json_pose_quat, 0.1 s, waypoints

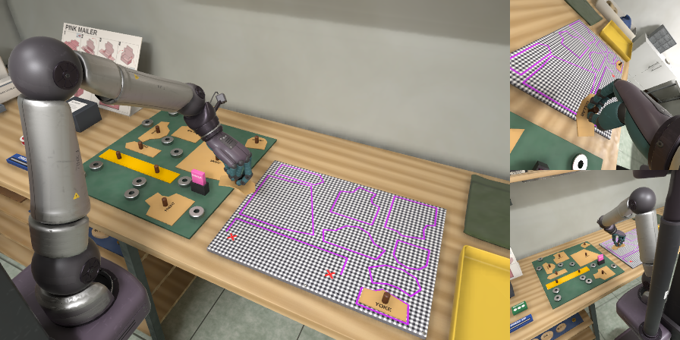R 478 -129 123, 0 1 -100, 2 -100 -1, 4, tips 16 36 124, 24 54 125, 6 57 125, -10 43 56, -22 42 51. Base. Camera -182 -523 746, 70 36 -61, 45 -89 -1
{"arm": {"position": [0.478, -0.129, 0.123], "rotation": [0.005, -1.000, -0.008, 0.001], "gripper": 0.004, "thumb": [0.016, 0.036, 0.124], "index": [0.024, 0.054, 0.125], "middle": [0.006, 0.057, 0.125], "ring": [-0.010, 0.043, 0.056], "little": [-0.022, 0.042, 0.051]}, "base": [0.000, 0.000, 0.000]}

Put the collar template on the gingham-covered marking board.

{"arm": {"position": [0.478, -0.219, 0.123], "rotation": [0.000, -1.000, 0.014, 0.004], "gripper": 0.000, "thumb": [0.017, 0.048, 0.120], "index": [0.023, 0.049, 0.123], "middle": [0.006, 0.050, 0.122], "ring": [-0.010, 0.044, 0.056], "little": [-0.021, 0.041, 0.051]}}
